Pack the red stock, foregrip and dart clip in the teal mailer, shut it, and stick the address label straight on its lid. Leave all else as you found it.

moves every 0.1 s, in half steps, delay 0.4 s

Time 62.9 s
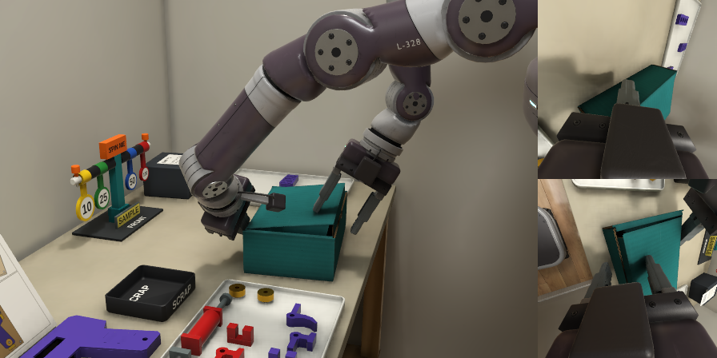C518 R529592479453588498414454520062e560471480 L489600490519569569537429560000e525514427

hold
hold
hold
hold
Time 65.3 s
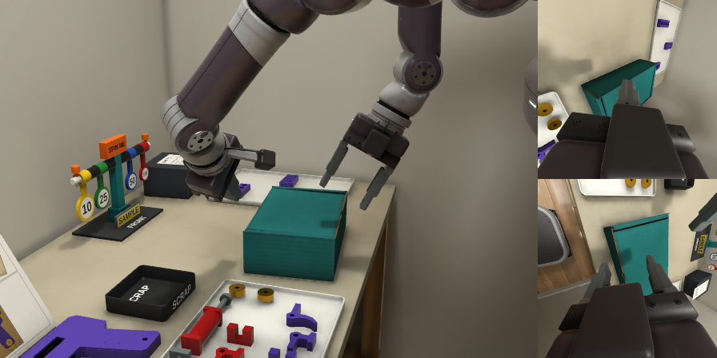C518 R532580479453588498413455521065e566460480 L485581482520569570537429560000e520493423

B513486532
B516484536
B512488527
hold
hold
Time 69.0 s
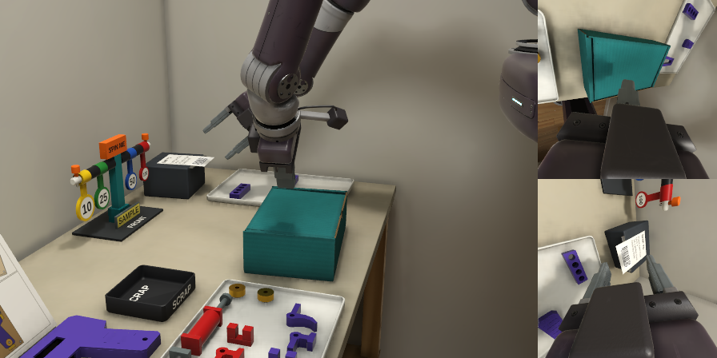C518 R472582570426565516436424514065e552491534 L507575478512584553519446582000e530465432

hold
hold
L501498497
hold
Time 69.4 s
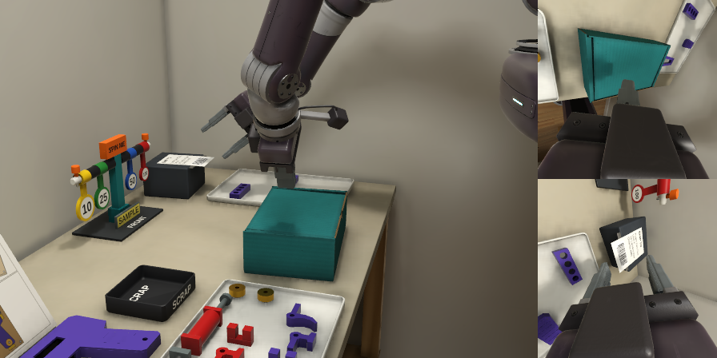C518 R471582571425564517438423514065e552492535 L507574478512584553519446582000e530465432

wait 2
R494510505
R483522512
R477524513
R475522509
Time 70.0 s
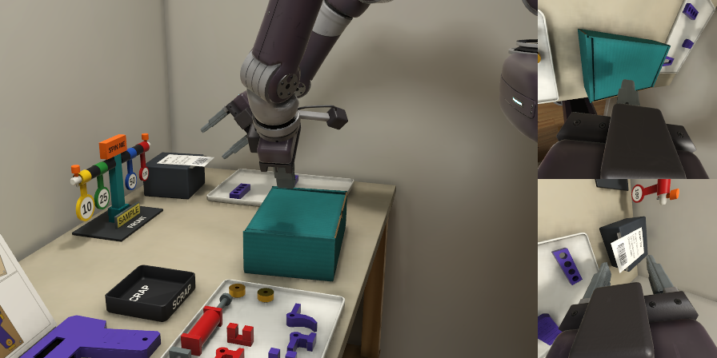C518 R471582571425564517438423514065e552492535 L507574478512584553519446582000e530465432

R477520504502502499500
R479514503
R487506501
R497502499500500500460
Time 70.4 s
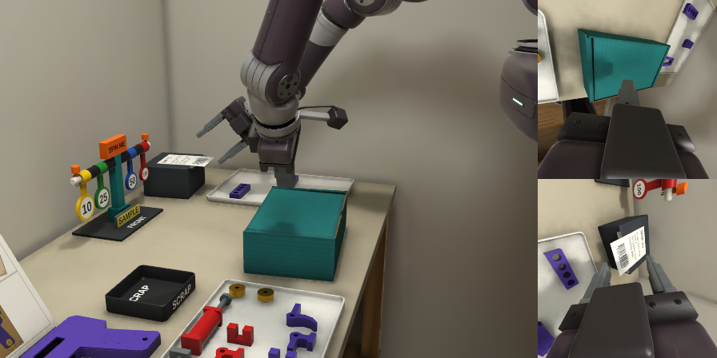C518 R467587574425564517437423514065e551502535 L507575478512584553519446582000e530465432

R501500497500500500460
R501498497501500502460
R494488501502500504472
hold
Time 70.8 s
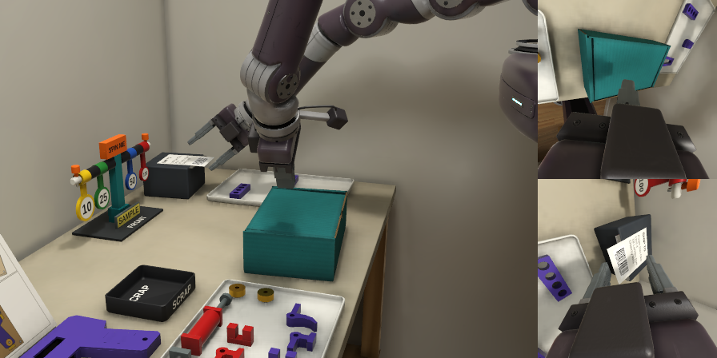C518 R463590575426565517437424514065e550508534 L507575478512584553519446582000e530465432

hold
hold
R505504496
R501498497500500500500
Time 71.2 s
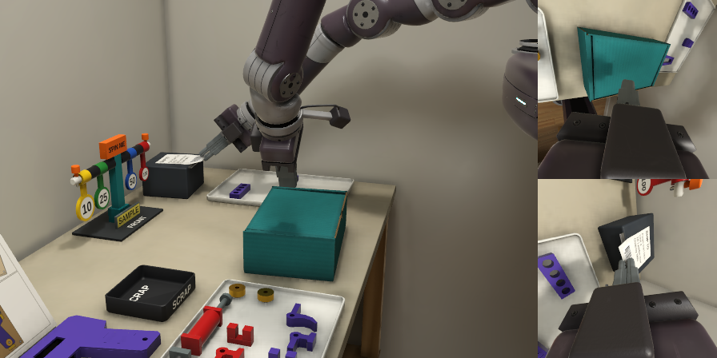C518 R464589575425564517437423514000e551509534 L508574478511584553519446582000e530465432

hold
hold
hold
hold
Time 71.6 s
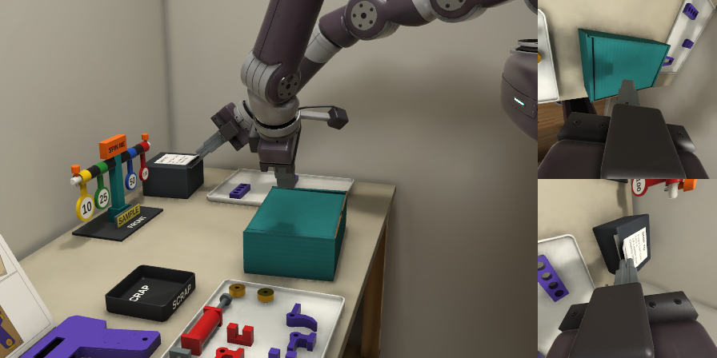C518 R462589575425564518438423514000e550509534 L508574478512584553519446582000e530465432

R499474498
R497448499
R493426499498500501500
R498428490 L503498497
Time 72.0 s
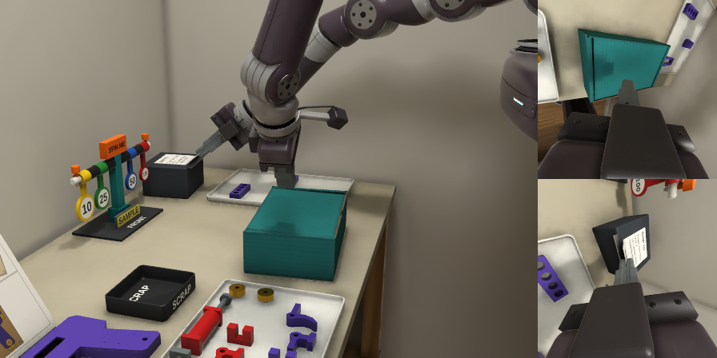C518 R462589575425564518438423514000e550509534 L507574478512584553519446582000e530465432

R515432469
R534442443
R547456424
R557470413
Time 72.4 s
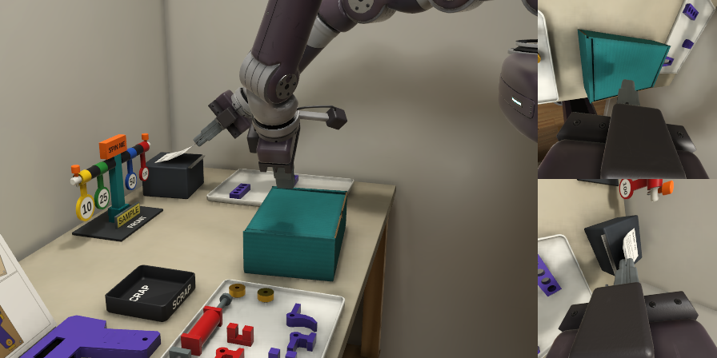C518 R461578576425564517437423515000e549496535 L507575478512584553519446582000e530465432

R562476408
R561476411
R560478409499498498500
R560480409
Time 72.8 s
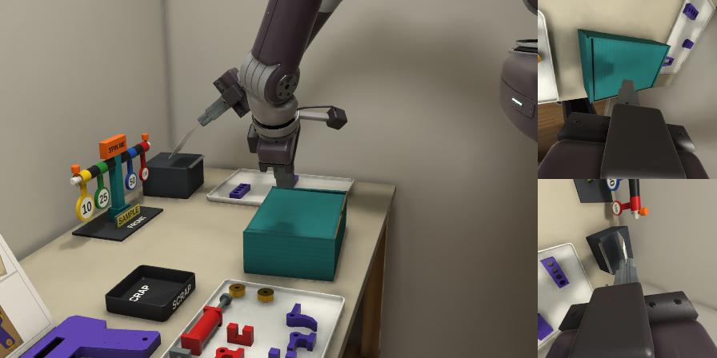C518 R466568566425564517438423515000e551480530 L507575478512584553519446582000e530465432

R560486409
R560496409
R560506409500498500500
R560514409
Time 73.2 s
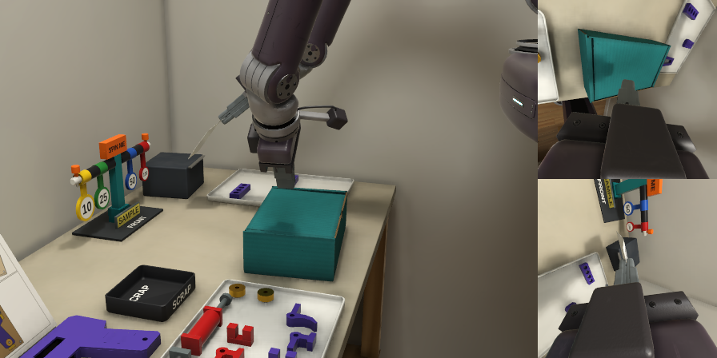C518 R480563546425564517437423514000e555466520 L507575478512584553519446582000e530465432

R560518409
R560520409
R561520411498498501500
R560520414
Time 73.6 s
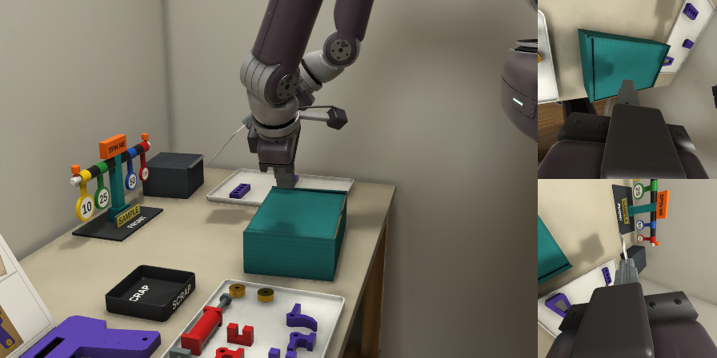C518 R493562527425564517437423514000e558459509 L507575478512584553519446582000e530465432

R552518422
R542514437
R526508464
R510502489
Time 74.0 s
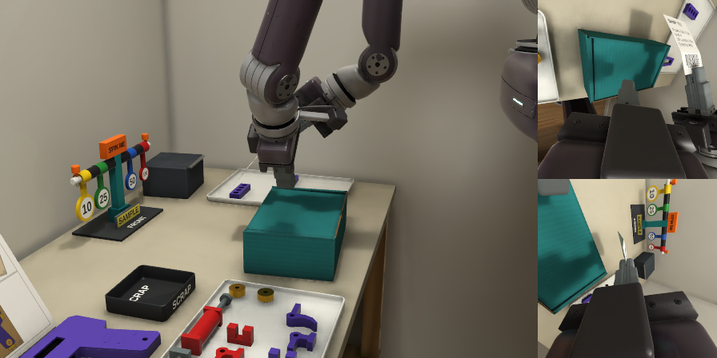C518 R506566507425564517437423514000e558460496 L507575478512584553519446582000e530465432

hold
hold
hold
R514510502500502500500
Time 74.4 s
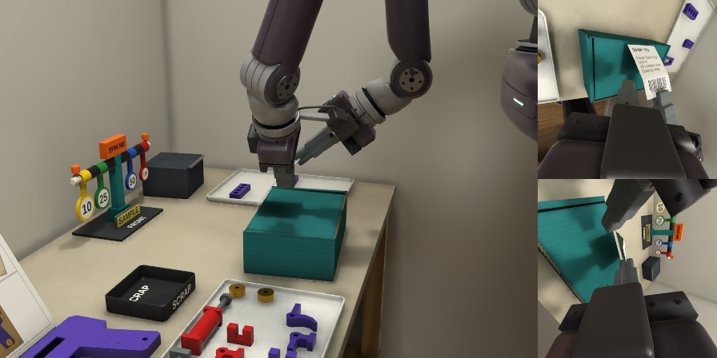C518 R515569494425564516437423514000e558463484 L507575478512584553519446582000e530465432

R528522505500504500500 L503500501
R531530501 L500508520
R527536497 L498520540
R524538496 L496528554
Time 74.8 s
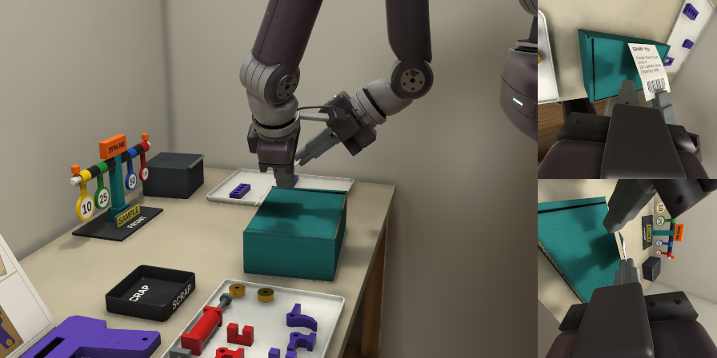C518 R515569494425564516437423514000e557464484 L507575478512584553519446582000e530465432

R522536495 L494532560
R518532496 L496534559
R515528495 L497534552502498499500
R515528495 L499532531
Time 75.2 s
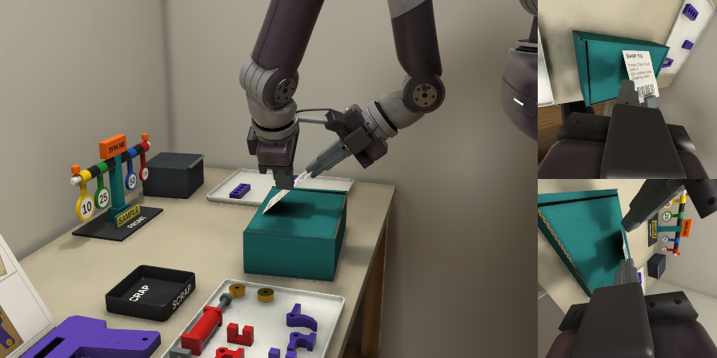C518 R521577495425564518437423515000e556472482 L507578484512584553518446582000e530471437

R514524496 L500530511
R509514496 L501526502
L502522499
hold
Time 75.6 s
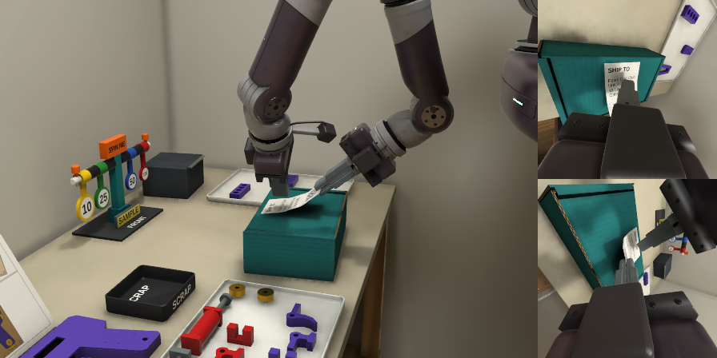C518 R524584494425564517437423515000e554480481 L505586496513584553518446582000e531481443

L502506499
hold
hold
R502494499499500498513
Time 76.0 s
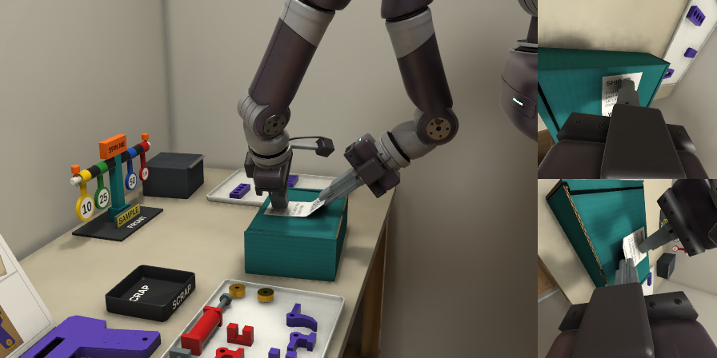C518 R525587493425564518438423515000e554483480 L505591497512584554518445582000e530485444

R502492499 L502504499
R502492499
R502490499
R516480497
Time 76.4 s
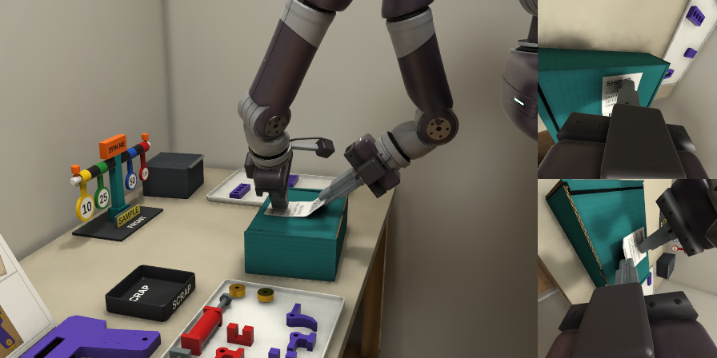C518 R525587493425564518437423514000e554482480 L505591497512583554518445582000e530485444

R532466499500500500505
R536448517
R532434542501500502513 L502502499
R523428562 L505490498
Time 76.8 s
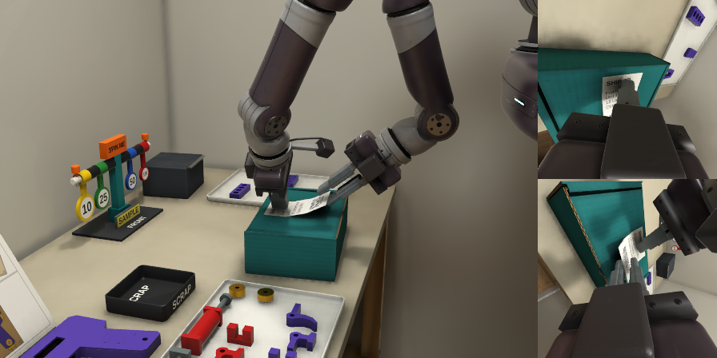C518 R526585493426565518437424515013e555480480 L505591497512583554518445582000e530485444

R515428568500500500509 L514478496
R509438559 L537482490
R506454543 L555494486
R505474522 L543510489
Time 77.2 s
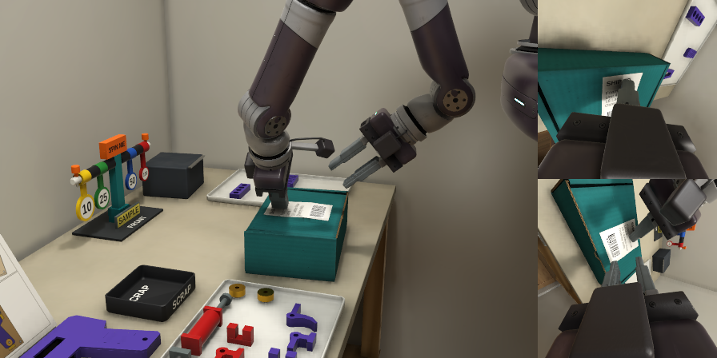C518 R533575497426565518437424515031e558471485 L505591497512583554518445582000e530485444

R501490506 L521522493
L505516496500500500500
L499506498
R502498499501500502500
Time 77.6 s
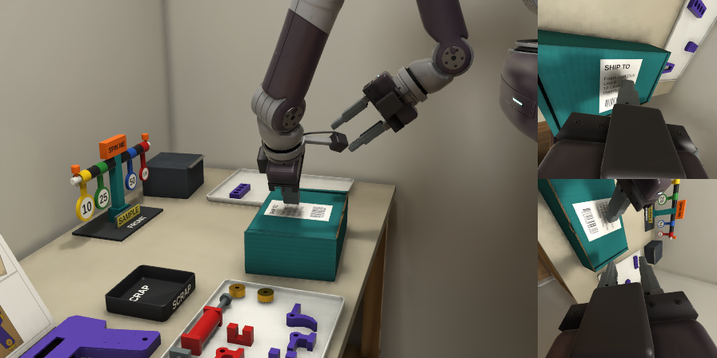C518 R535562510426565517437424515040e565456502 L512588496512584554518445582000e533479445

L503500497
L505488498
L514478496
L535480491
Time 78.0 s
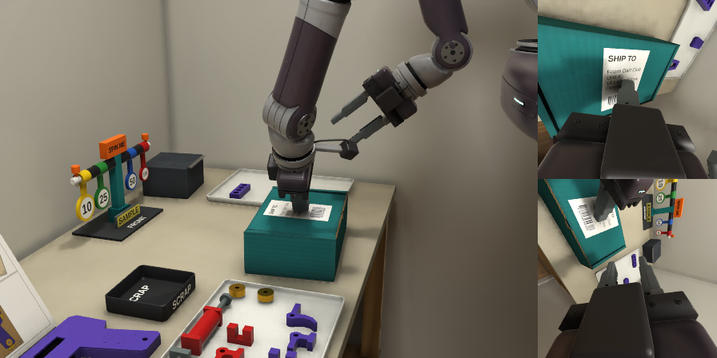C518 R535561510426565517437424515040e566456503 L514591495512584554518445582000e533481445

L557494485
L543512489
L519522494
L505518498
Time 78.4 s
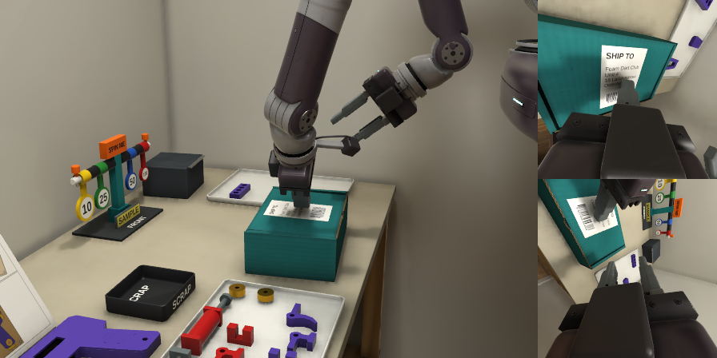C518 R535561511425564517437423515040e566456503 L515589495512584553518445582000e534478445

hold
L501502497
L501496497500500500507
L502470495
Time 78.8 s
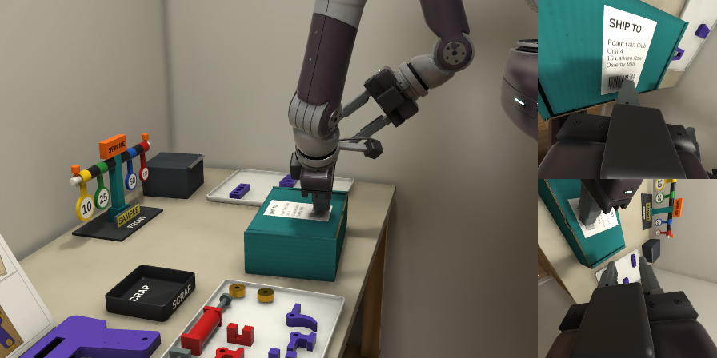C518 R535561511425564517437423515040e566456503 L524591493512584553518445582000e536477447

L499438487498500501524
L495418469
L491416451500500500513
L491428451
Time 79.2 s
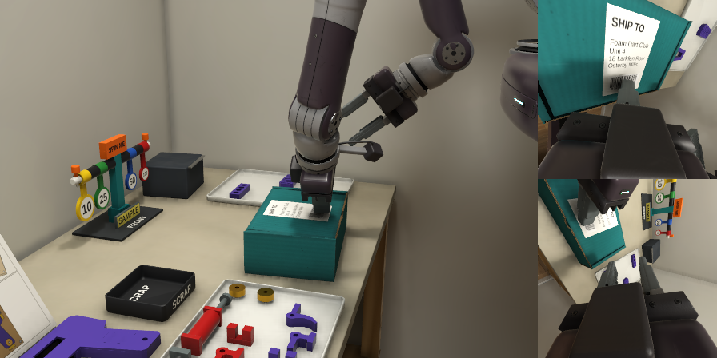C518 R535561511425564517437423515040e566456503 L524591493512583554518445582002e536478447

L494444461
L497468479
hold
L501498497
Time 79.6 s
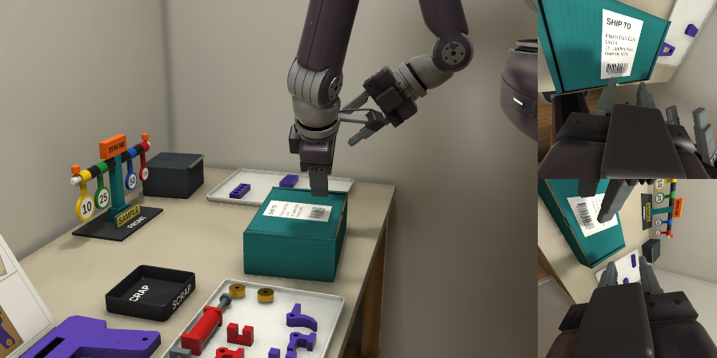C518 R535561511425564517437423515040e566456503 L522574486511584553518446582039e538459438

hold
hold
hold
hold
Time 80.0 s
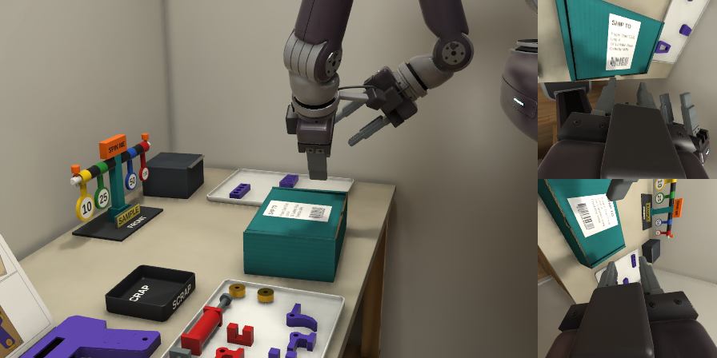C518 R535561511425564517437423515040e566456503 L521568482511584553518445582039e538456436

hold
hold
hold
hold
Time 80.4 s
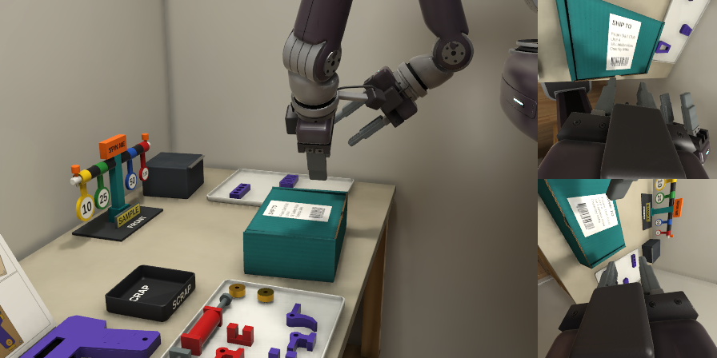C518 R535561511425564517437423515040e566456503 L521568482511584553518446582039e538456436

hold
hold
hold
hold
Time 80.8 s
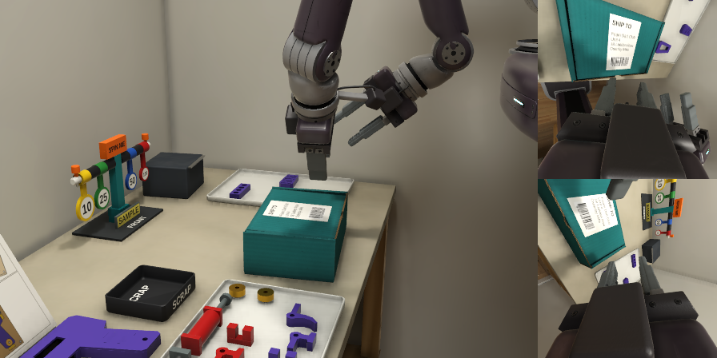C518 R535561511425564517437423515040e566456503 L521568482511584553518446582039e538456436

done
